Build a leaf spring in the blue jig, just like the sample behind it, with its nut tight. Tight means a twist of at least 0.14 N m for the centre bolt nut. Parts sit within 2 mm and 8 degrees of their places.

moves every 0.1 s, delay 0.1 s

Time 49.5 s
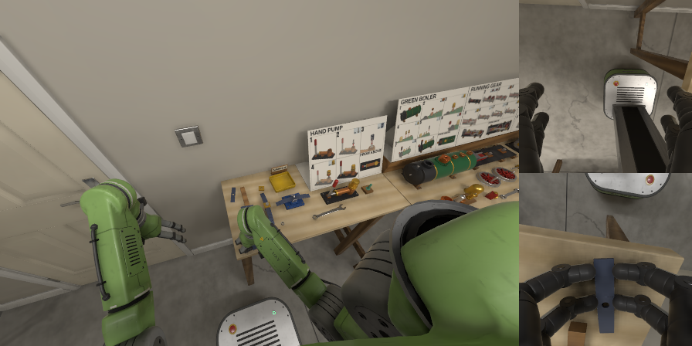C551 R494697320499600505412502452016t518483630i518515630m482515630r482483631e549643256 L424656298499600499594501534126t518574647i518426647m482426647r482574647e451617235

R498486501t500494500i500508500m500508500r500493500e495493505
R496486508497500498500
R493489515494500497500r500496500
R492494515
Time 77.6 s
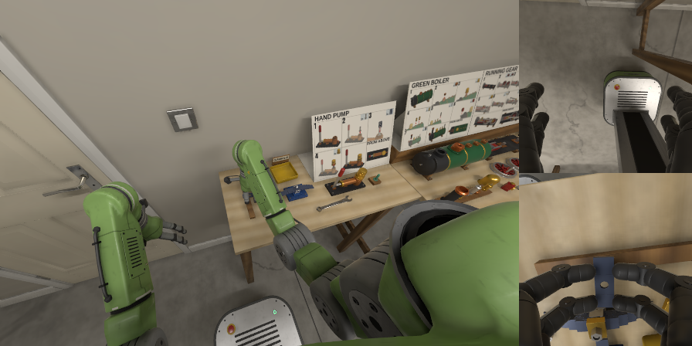C551 R503667358497600498478501597014t518484630i518514630m482514630r482484630e532632292 L424658298500600499594501534126t518574647i518426647m482426647r482574647e451619234

R564493512500496500500
R564495512500497500500
R561495511500497499500
R554496509500497499500
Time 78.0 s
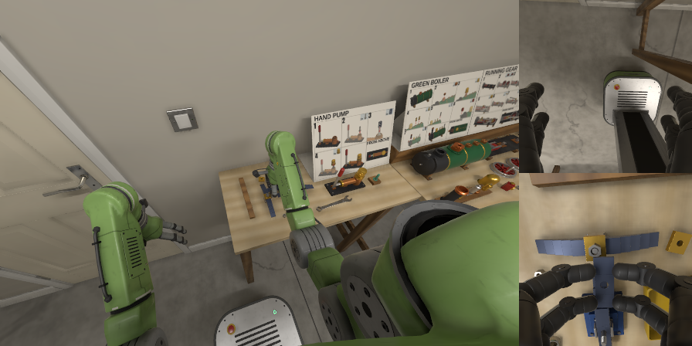C551 R529664364497600498473501596014t518484630i518514630m482514630r482484630e541629292 L424658298499600499594501534126t518574647i518426647m482426647r482574647e451619234

R544497507500497499500
R531501505
R518504503
R508504501
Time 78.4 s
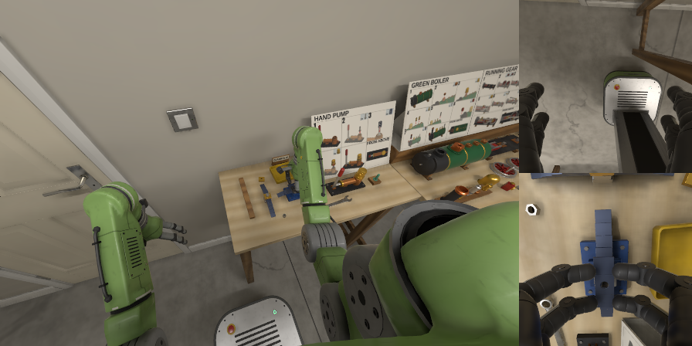C551 R546664367497600498469501595014t518484630i518514630m482514630r482484630e546629294 L424658298499600499594501534126t518574647i518426647m482426647r482574647e451619234

hold
Re499478495
hold
R499499499
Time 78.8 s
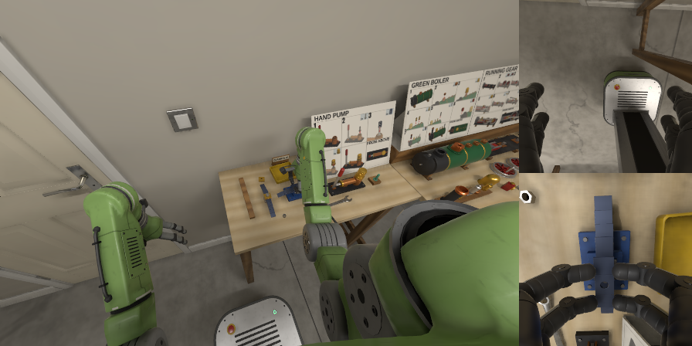C551 R547665368498600498469501595014t518484630i518514630m482514630r482484630e546629294 L424658298499600499594501534126t518574647i518426647m482426647r482574647e451619234

R498499499
R497499500500499500500
R498500500
R499502499e500498500
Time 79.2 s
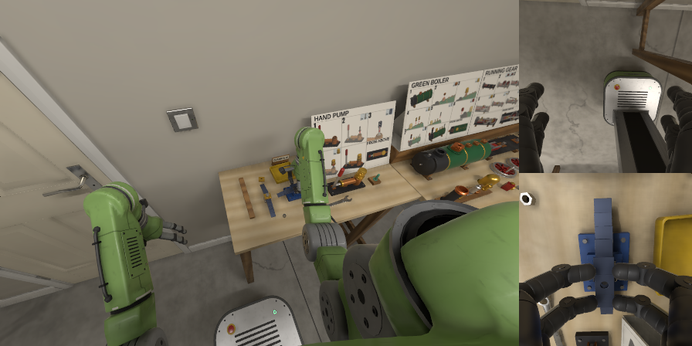C551 R546665368498600498469501595014t518484630i518514630m482514630r482484630e546629294 L424658298499600499594501534126t518574647i518426647m482426647r482574647e451619234

Re500498499
R500502499
hold
hold
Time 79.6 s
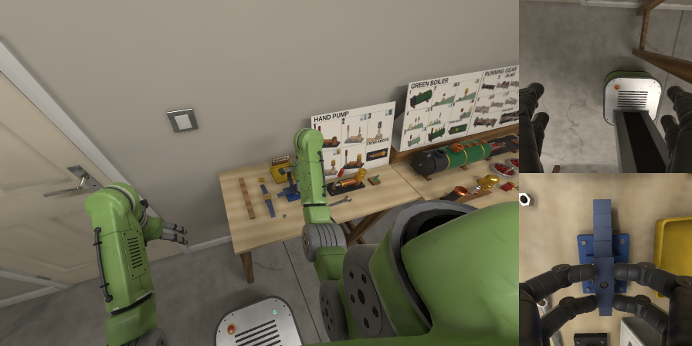C551 R546666368498600498469501595014t518484630i518514630m482514630r482484630e546629294 L424659298499600499594501534126t518574647i518426647m482426647r482574647e451620234

hold
R500499498
R501497497500501500500
R501498498
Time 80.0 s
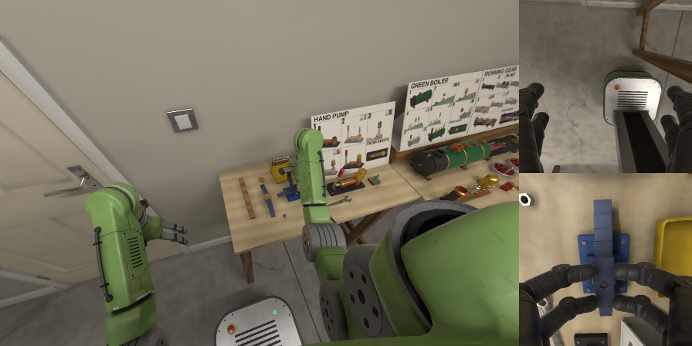C551 R546666367498600498469501595014t518484630i518514630m482514630r482484630e546629294 L424658298499600499594501534126t518574647i518426647m482426647r482574647e451620234

R500500499
R500502499
R500502498
R500502498
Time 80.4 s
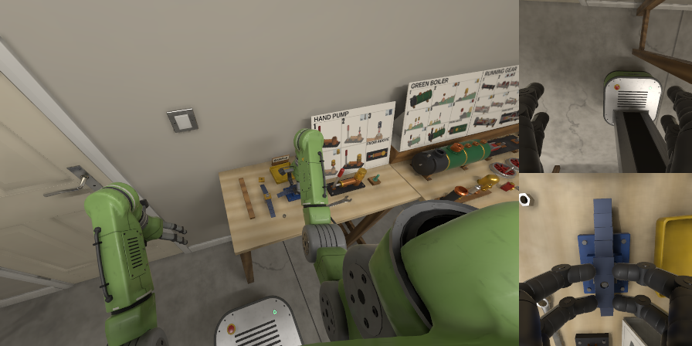C551 R546666368498600498469501595014t518484630i518514630m482514630r482484630e546630294 L424658298499600499594501534126t518574647i518426647m482426647r482574647e451620234

hold
hold
R499497499
R499494499
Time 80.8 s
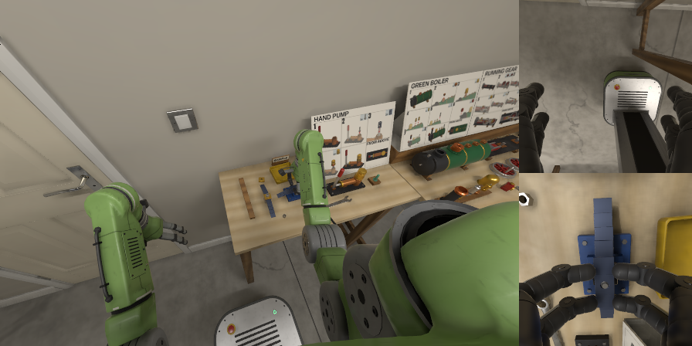C551 R546667367498600498469501595014t518484630i518514630m482514630r482484630e546630293 L424658298499600499594501534126t518574647i518426647m482426647r482574647e451620234

R499494499
R500495499500499500500
R500496500e500493501
hold
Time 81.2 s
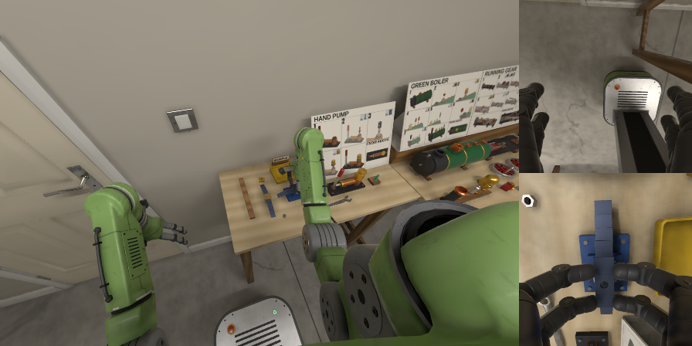C551 R546665368498600498469501595014t518484630i518514630m482514630r482484630e546628294 L424659298499600499594501534126t518574647i518426647m482426647r482574647e451620234

Ri500497499m500496499r500506497
hold
hold
R501501498500501500500t500501499i500496498
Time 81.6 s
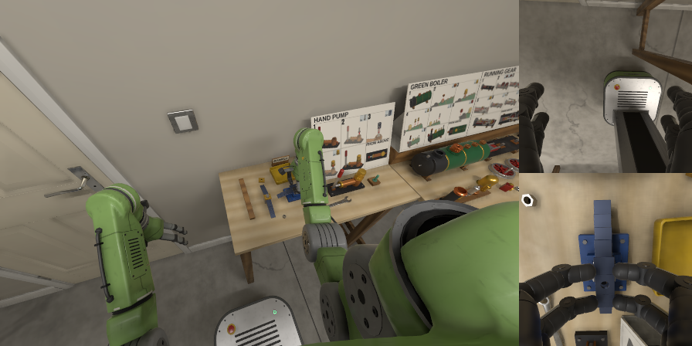C551 R546666368498600498468501595014t518484630i518515630m482515631r482484630e546628294 L424659298499600499594501534126t518574647i518426647m482426647r482574647e451620234

R501502498
R501503499
R501503499t500501500
R500503499
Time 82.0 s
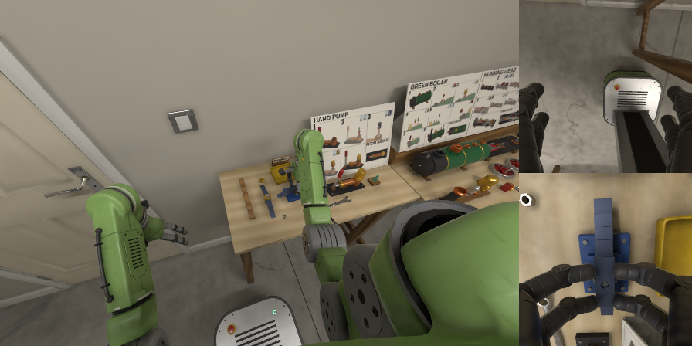C551 R547667368498600498469502595014t518484630i518515630m482515631r482484630e546629293 L424659298499600499594501534126t518574647i518426647m482426647r482574647e451620234

R500503499
hold
hold
hold
R500502499
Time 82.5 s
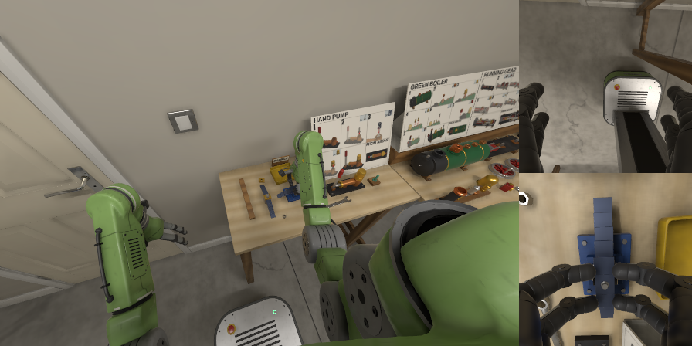C551 R547668368498600498469502595014t518484630i518514630m482515631r482484630e546630293 L424659298499600499594501534126t518574647i518426647m482426647r482574647e451620234

R499505499
R500506499
R500506499
R500505499
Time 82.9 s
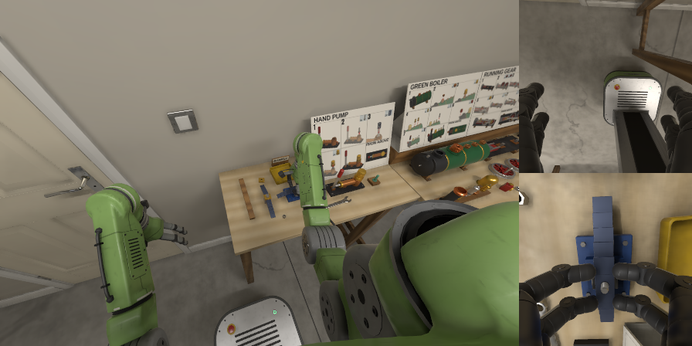C551 R546671368498600498469502595014t518484630i518514630m482515631r482484630e546632293 L424659298499600499594501534126t518574647i518426647m482426647r482574647e451620234

R500503499
R500501499
Rt500503499i500495498m500493497r500506498
hold
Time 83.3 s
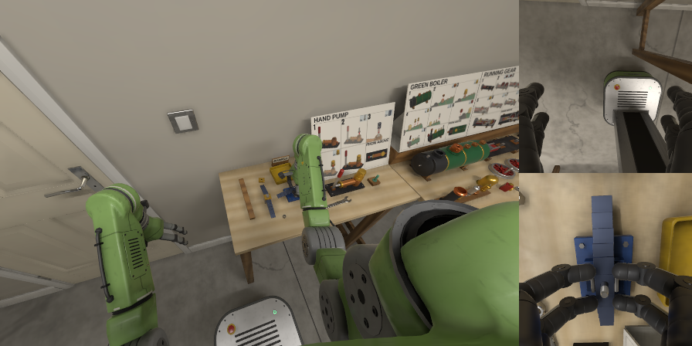C551 R547672368498600498469501595014t518484630i518514630m482515631r482484630e546632293 L424659298499600499594501534126t518574647i518426647m482426647r482574647e451620234

hold
Rt500502499i500497499m500497499r500503499
R500500499t500500499i500499500m500501500r500501500
R500499499t500499500i500501500r500499500
R500498499t500498500i500502500m500502500r500498500
Rt500497500i500503500m500503500r500497500
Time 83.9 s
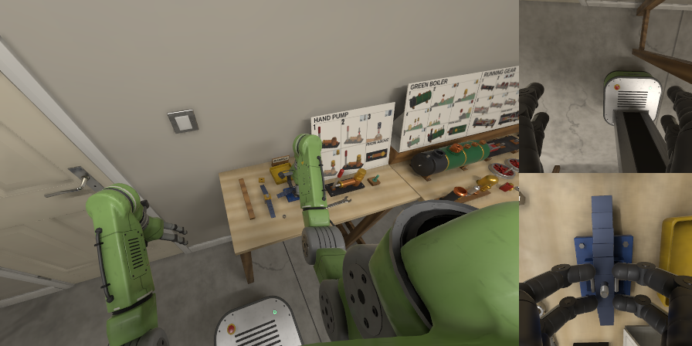C551 R547672368498600498469502595015t518483630i518514630m482515631r482484630e546632293 L424659298499600499594501534126t518574647i518426647m482426647r482574647e451620234

R500495499t500493500i500508500m500508500r500493500
R500486499t500491500i500511500m500511500r500490500
R499479500500497500500r500492500
R490482504500481500500t500496501
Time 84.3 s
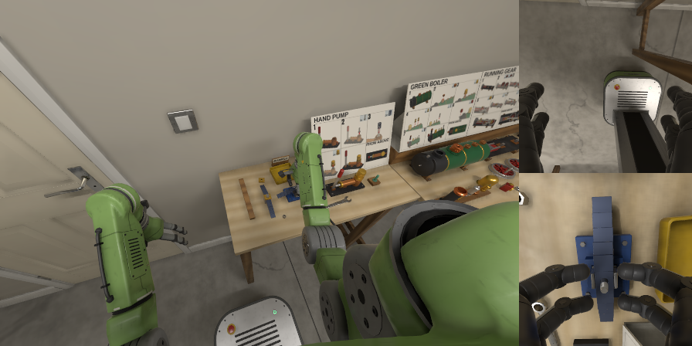C551 R546668368498600498469501595032t518475630i518523630m482524631r482476630e546629294 L424659298499600499594501534126t518574647i518426647m482426647r482574647e451620234

R479488509500463500500
R473496513500453500500
R471502515500450500500
R471503514500450500500
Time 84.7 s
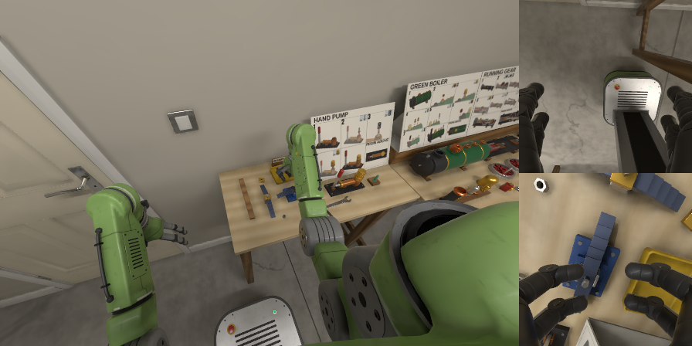C551 R536664374500600497422502563038t518472631i518527630m482527631r482473630e542624299 L424659298499600499594501534126t518574647i518426647m482426647r482574647e451620234

R472503513500450501500
R472502513501450501500
R471502513501450501500
R471503513501450501500
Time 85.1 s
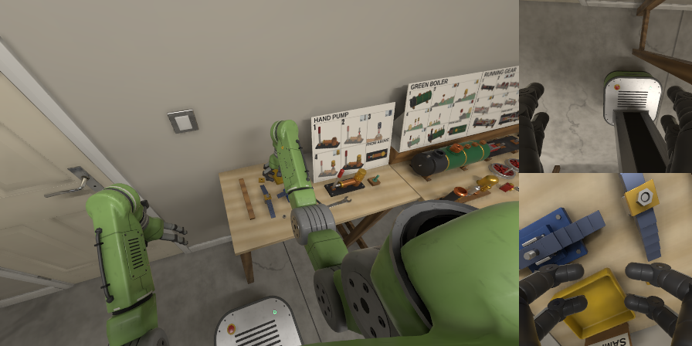C551 R520666382502600497400502491038t518472631i518527630m482527631r482473630e536619305 L424659297499600499594501534126t518574647i518426647m482426647r482574647e451620234

R472503513501450501500
R473506513501450500500
R474509513501453500500
R478510511501468501500
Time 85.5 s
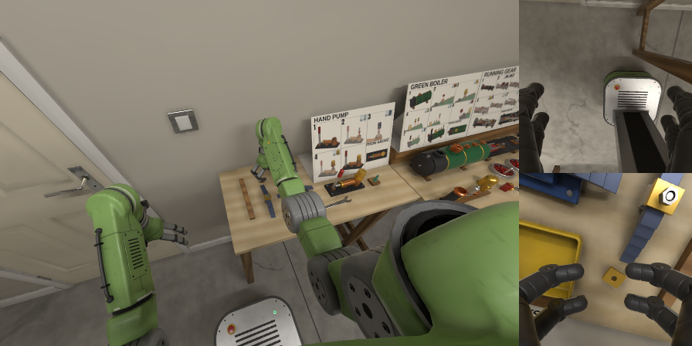C551 R505668386504600498434501425038t518473631i518527630m482527631r482473630e530614312 L424659297499600499594501534126t518574647i518426647m482426647r482574647e451620234

R483509508501485501500
R492505504501495501500
R498501500
hold
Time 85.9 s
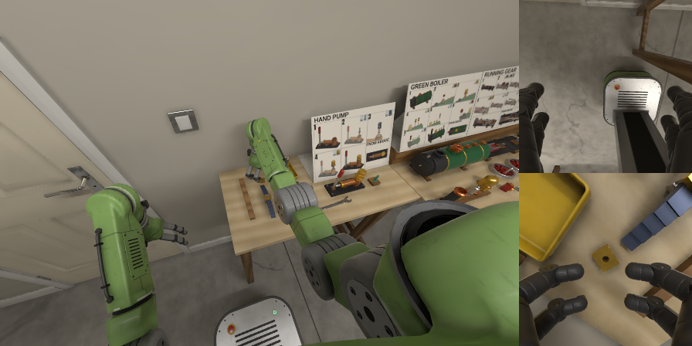C551 R498672388503600499453501412038t518473631i518527630m482527631r482473630e528613314 L424659297499600499594501534126t518574647i518426647m482426647r482574647e451620234

hold
R499506499500499500500e499508501
R498513500e498510502
R498517500500499500500e498506501
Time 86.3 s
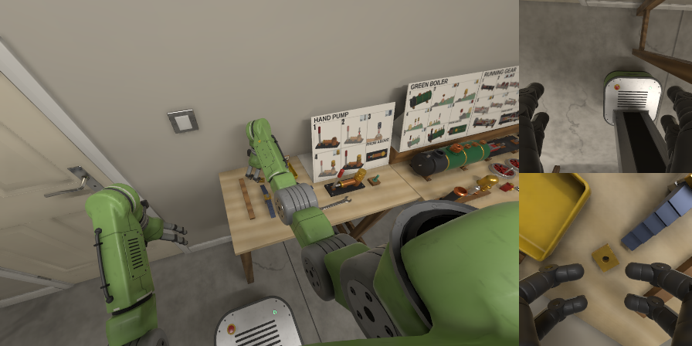C551 R498673388503600499454501411038t518473631i518527630m482527631r482473630e527615314 L424658298499600499594501534126t518574647i518426647m482426647r482574647e451619234

R499517500501498500500
R500515499
R500510498
hold
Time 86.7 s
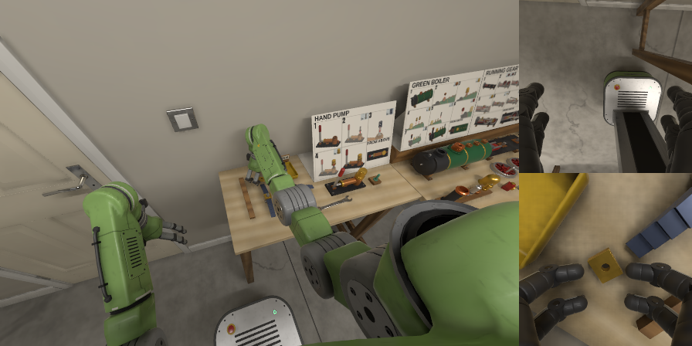C551 R497679389503600500455501411038t518473631i518527630m482527631r482473630e527616314 L424658297499600499594501534126t518574647i518426647m482426647r482574647e451619234

hold
hold
R501502498t500504500i500498501m500498501r500502501
R501503498t500510500i500492501m500492501r500508501
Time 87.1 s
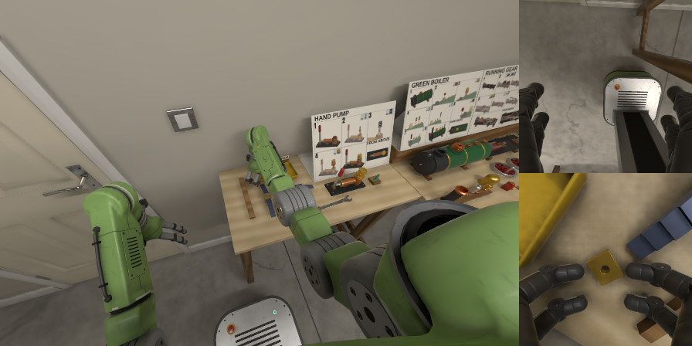C551 R497679389503600500455502411037t518473631i518526630m482527630r482473630e527616314 L424658298499600499594501534126t518574647i518426647m482426647r482574647e451619234

Rt500513500i500488500m500488500r500512500
R502503498i500488500m500488500r500512500
Rt500498500i500501500m500495500r500505500
Rt500493500m500495500r500505500
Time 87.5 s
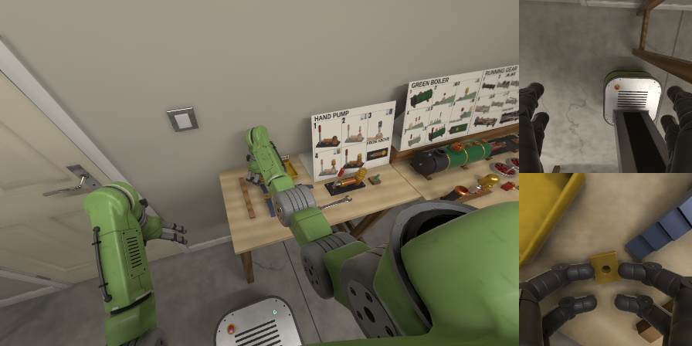C551 R497679389503600500455502411021t518482631i518519631m482515631r482485631e527616314 L424658298499600499594501534126t518574647i518426647m482426647r482574647e451619234

Rt500497499i500496499m500498499r500502499
Rt500503498i500490497m500494497r500506497
Rt500507498i500487496m500491496r500509496
hold
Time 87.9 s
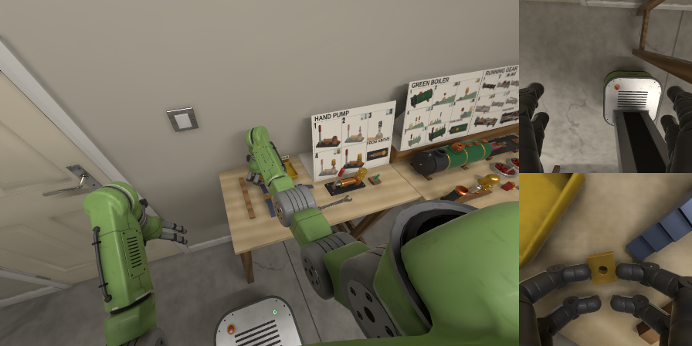C551 R497680389503600500455502411020t518480629i518516629m482509628r482490628e527616314 L424658298499600499594501534126t518574647i518426647m482426647r482574647e451619234

R501499498t500507498i500490497m500494498r500506498
R501496498
R501487499i500490496
R503476498500502500500
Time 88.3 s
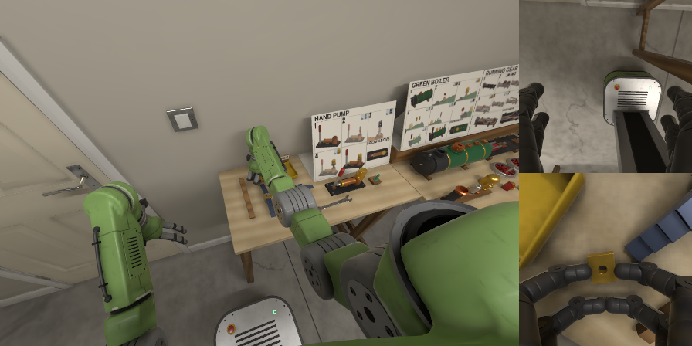C551 R497678388503600500455501411019t518481630i518516631m482506627r482494627e527616313 L424658297499600499594501534126t518574647i518426647m482426647r482574647e451619234

R515469493500512500500
R530469487500523500500
R543477481499530500500
R552486477499533500500
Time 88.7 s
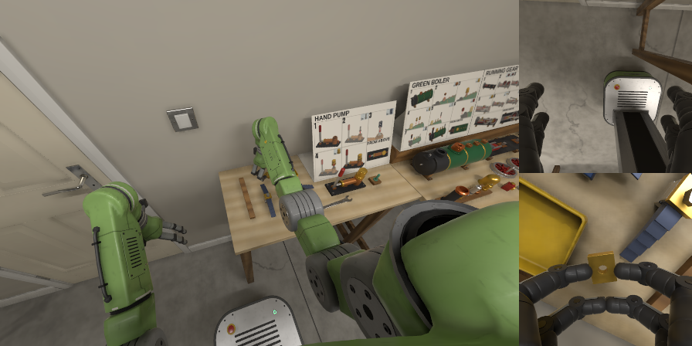C551 R510666385502600500431502428019t518481630i518516631m482506627r482494627e534616308 L424658297500600499594501534126t518574647i518426647m482426647r482574647e451619234

R555491477499533500500
R553493479499532500500
R545495483498527499500
R536497487498521499500
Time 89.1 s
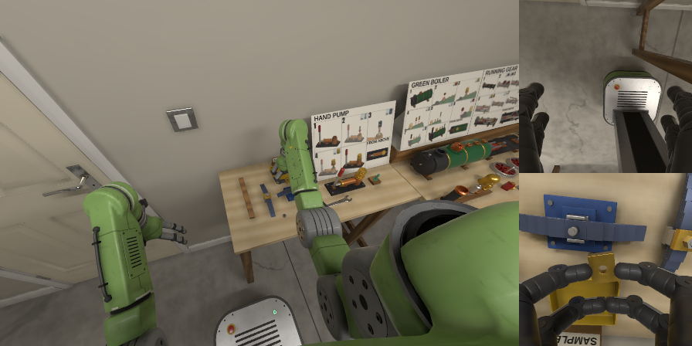C551 R533662377501600499406501466019t518481630i518516631m482506627r482494627e543620299 L424658298499600499594501534126t518574647i518426647m482426647r482574647e450619234

R524501491499513499500
R514505494
R506504496
hold
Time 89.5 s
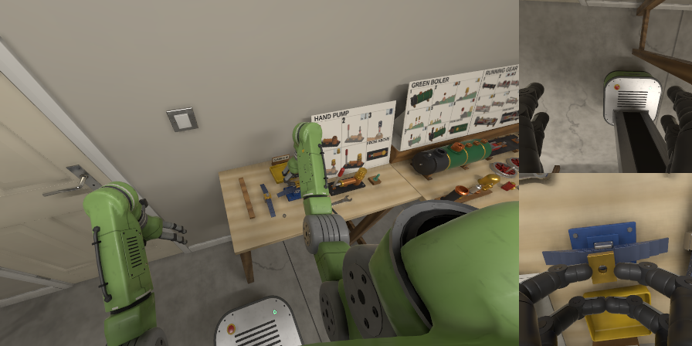C551 R541664375502600498403501477019t518481630i518516631m482506627r482494627e546622296 L424658298499600499594501534126t518574647i518426647m482426647r482574647e451619234

hold
hold
R499501499
R498503499
R498504499
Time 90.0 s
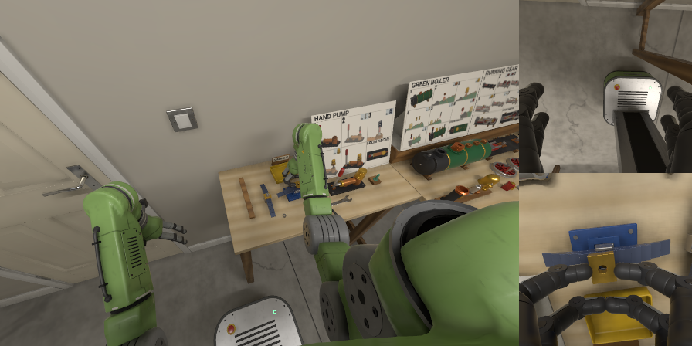C551 R541665375502600498403501477019t518481630i518516631m482506627r482494627e545622296 L424658298499600499594501534126t518574647i518426647m482426647r482574647e451619234

R499503499
R500502499
R500502499
hold
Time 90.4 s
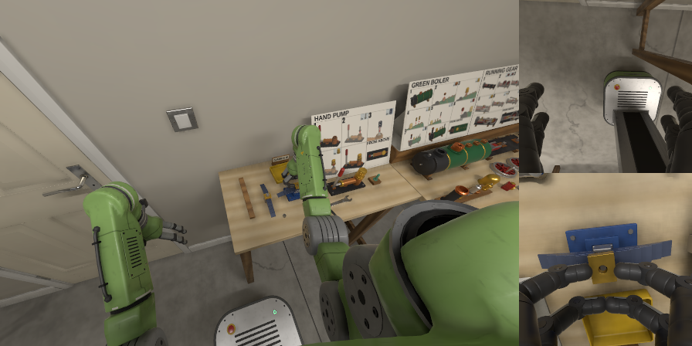C551 R540666375502600498403501477019t518481630i518516631m482506627r482494627e545623296 L424658298499600499594501534126t518574647i518426647m482426647r482574647e451619234

hold
hold
R500503499
R500506499
R500506499
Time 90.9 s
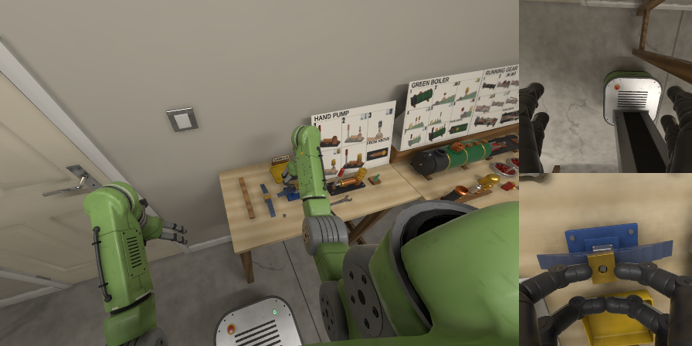C551 R540668375502600497403501477019t518481630i518516631m482506627r482494627e545624296 L424658298499600499594501534126t518574647i518426647m482426647r482574647e451619234

R500505499i500489494
hold
hold
Rt500509497i500488496m500495498r500505498
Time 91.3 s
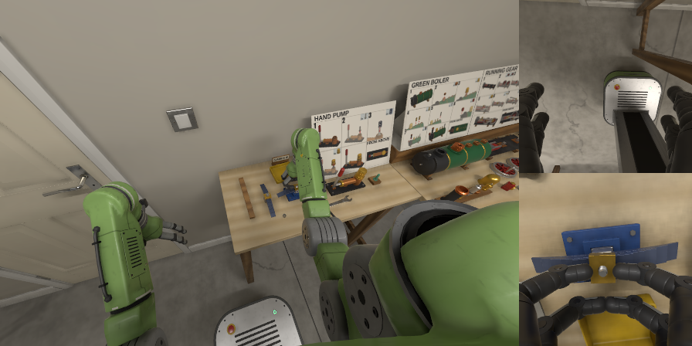C551 R540669375502600498403501477017t518481630i518514629m482506627r482494628e545624296 L424658298499600499594501534126t518574647i518426647m482426647r482574647e451619234

hold
R500501499500498500500
R499503499500493500500m500495498r500506497
R499504498500490500500m500496499r500504499
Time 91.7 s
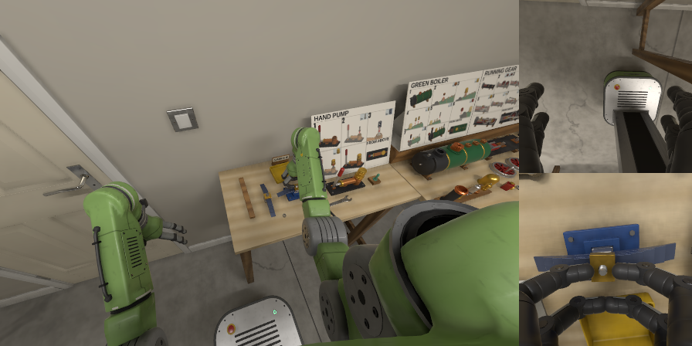C551 R540668376502600498403502474015t518482630i518514630m482505627r482495628e545624297 L424658298499600499594501534126t518574647i518426647m482426647r482574647e451619235

R499504498500492500500t500507498i500490496m500497499r500504499
Ri500491497m500500499r500500499
Rt500506498m500498499r500502499
Ri500491497m500497500
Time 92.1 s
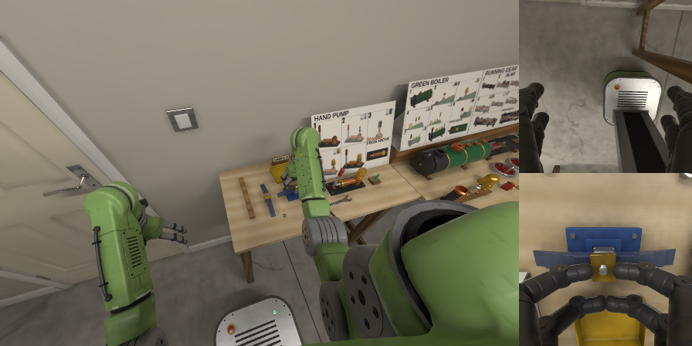C551 R539668375503600498406502466016t518482631i518515631m482506628r482493629e545624296 L424658298499600499594501534126t518574647i518426647m482426647r482574647e451619235

Rr500502500
Rm500499500
Rt500504499i500494498r500501500
R501501499t500501500i500498500m500501500r500499500
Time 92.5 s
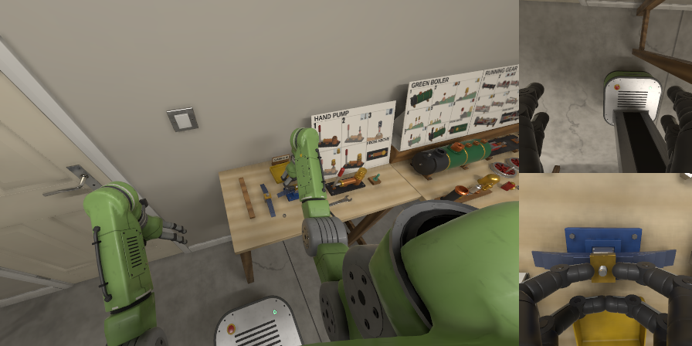C551 R539669375503600498406502466016t518482631i518514631m482505629r482494629e545624296 L424658298499600499594501534126t518574647i518426647m482426647r482574647e451619235

Rt500499500i500501500m500502500r500498500
R500500499t500498500i500502500m500504500r500496500
R500498499t500497500i500503499m500505500r500495500
R500497498t500497499i500503499m500508500r500493500
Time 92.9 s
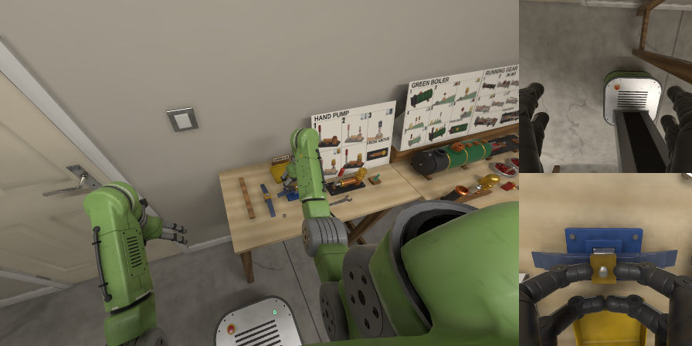C551 R539669375503600498406502466021t519480631i518517632m482508629r482491629e545624296 L424658298499600499594501534126t518574647i518426647m482426647r482574647e451619234

R500496498t500493501i500507499m500513501r500487501
R500493499t500496500i500505500m500512502
R500493499t500499500r500492501
Rt500502499i500501500
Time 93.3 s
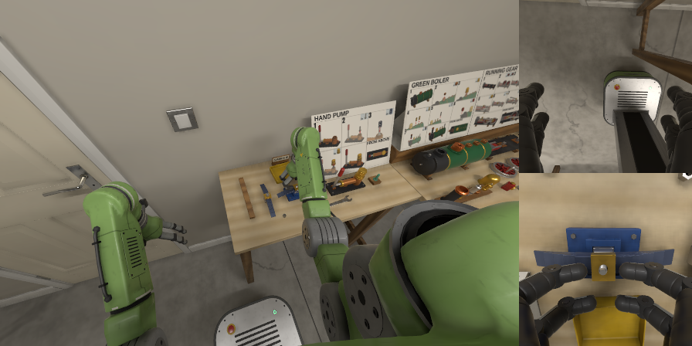C551 R539667374503600498406502466032t519475631i518522631m482520630r482479630e545623296 L424658298499600499594501534126t518574647i518426647m482426647r482574647e451619234

R500498499
hold
hold
R500498499 L500499499
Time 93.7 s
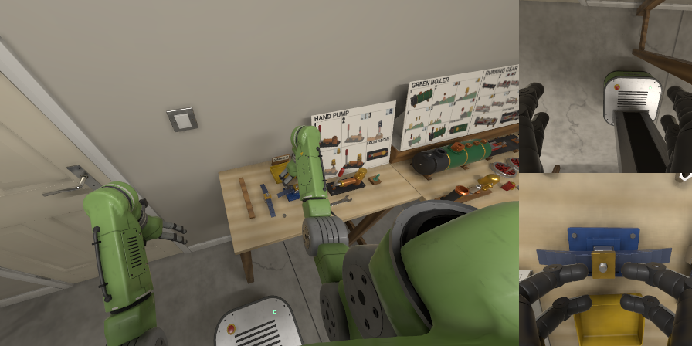C551 R539666374503600498406502466030t519476630i518523631m482523631r482477630e545623296 L424658298499600499594501534126t518574647i518426647m482426647r482574647e451619234

R500494499e500494501 L500494499e500495501
R500487499e500486501 L500487499e500487501
R500479499e500480501 L500479499e500480501
R500474499e500477502 L500474498e500476501
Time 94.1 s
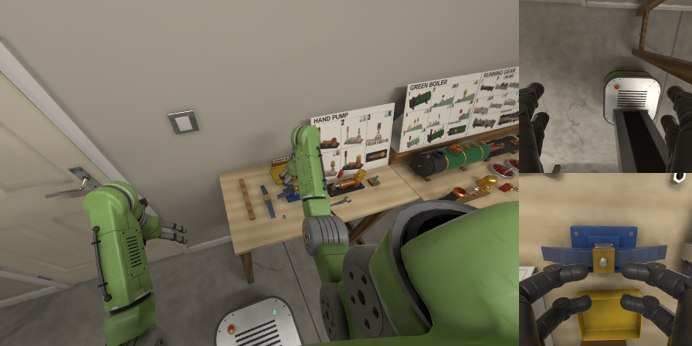C551 R539666374502600498406502466030t519477630i518523631m482523631r482477630e545622296 L424657298499600499594501534126t518574647i518426647m482426647r482574647e451619234

R501473499e500475502 L500473499e500474501
R501475498e500476501 L500476499e500476501
R500477498e500478501 L500477499e500478501
R500480499e500480501 L500481499e500481501
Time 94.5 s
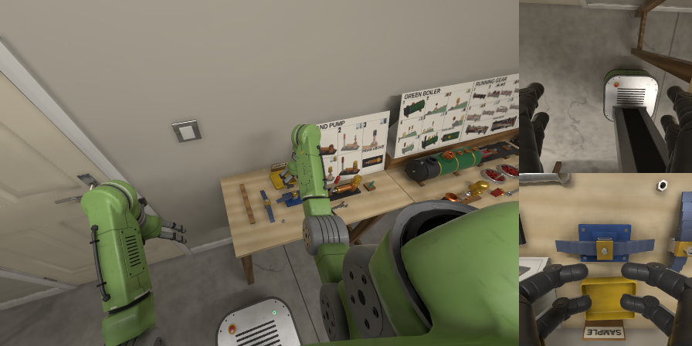C551 R539665374502600498406502466030t519477630i518523631m482523631r482477630e545622296 L424656298499600499594501534126t518574647i518426647m482426647r482574647e451618234

R500487499e500484501 L500487499e500485500
R500495499 Le500494500
Re500499501 Le500499500
hold
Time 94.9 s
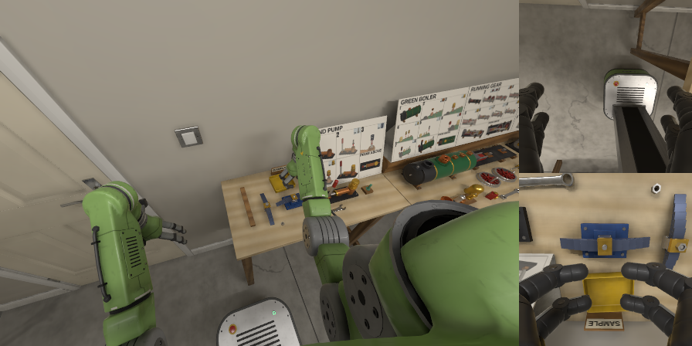C551 R539666374503600498406502466030t519477630i518523631m482523631r482477630e545622296 L424657298499600499594501534126t518574647i518426647m482426647r482574647e451618234

hold
hold
R498503492500481500500t500504500i500496500m500497500r500503500
R496507485500461500500t500503500i500497499m500497499r500503499
R495510481500452500500t500503500i500498500m500498500r500502500
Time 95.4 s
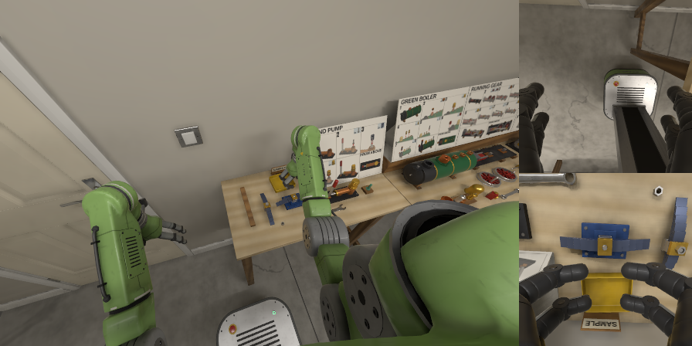C551 R538667372503600498415502448027t519478630i518521631m482521631r482479630e545622292 L424657297499600499594501534126t518574647i518426647m482426647r482574647e451618234

R494511480500449500500i500498499m500498499r500502499
R494512480500449500500t500503499i500495498m500495498r500505498
R494513480500449500500t500499500i500499500m500499500r500501500
R494512480499448500500t500502499i500496499m500496499r500504499
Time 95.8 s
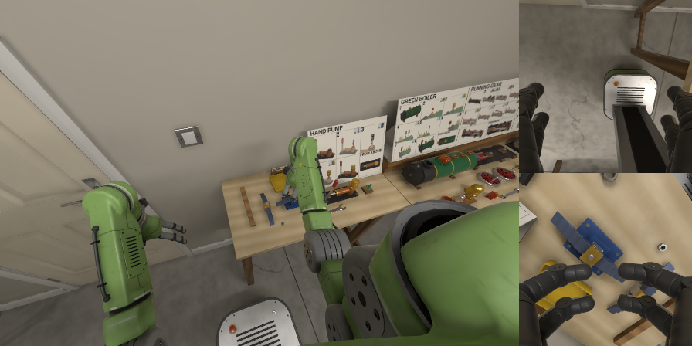C551 R534672361503600501475502403020t519481630i518518629m482518629r482482629e545623283 L424657298499600499594501534126t518574647i518426647m482426647r482574647e451618234

R494511480499449500500t500500501i500502502m500502502r500498502
R494511480500449500500i500502501
R494512479500449501500i500502501m500502501
R494512480500448501500
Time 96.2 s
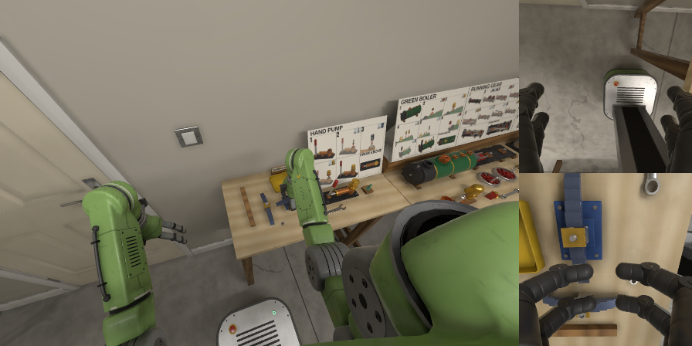C551 R532678350502600502551501414021t519481631i518519631m482519631r482481631e545623274 L424657298499600499594501534126t518574647i518426647m482426647r482574647e451618234

R495512480500448500500
R495512480500449500500
R494512480500449500500
R494511479500449500500
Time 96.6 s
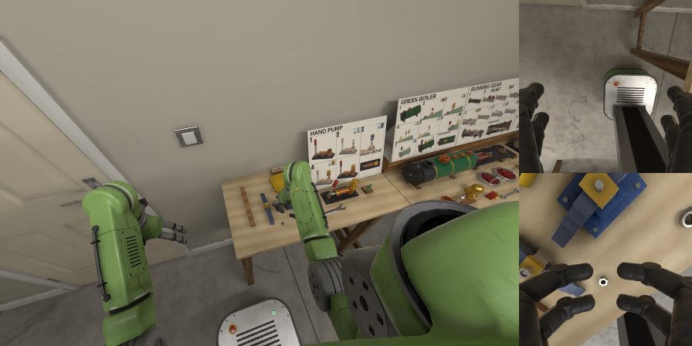C551 R532683339500600503597501476021t519481631i518519631m482519631r482481631e546623266 L424657298499600499594501534126t518574647i518426647m482426647r482574647e451618234

R495511479500451500500
R495511481500466501500
R496511484500483501500
R498506490500493500500
